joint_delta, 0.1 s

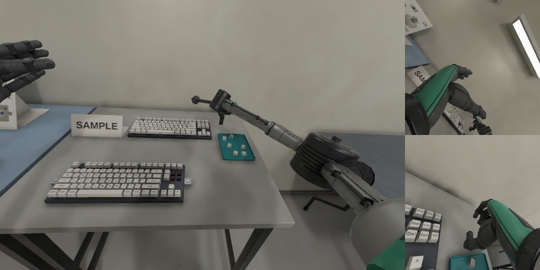R joints 82 40 -66 62 18 -70 68, 741 -423 884, 20 -29 -93, 71 -62 35, 24, tips 17 18 107, 17 70 108, 6 44 74, -10 40 66, -21 39 60. L joints 39 17 -3 122 47 -47 84, 577 100 1176, 32 -93 17, -94 -34 -6, 96, tips 15 12 123, 21 -106 124, 4 -106 125, -13 -107 122, -28 -104 102. Torso joints 185. Camera 174 -37 1247, 73 -37 -57, -39 -92 8

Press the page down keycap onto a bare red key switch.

R494493499486491515508489t501510500i501496500m500500501r500500500l500500501 L500500500500501500499500
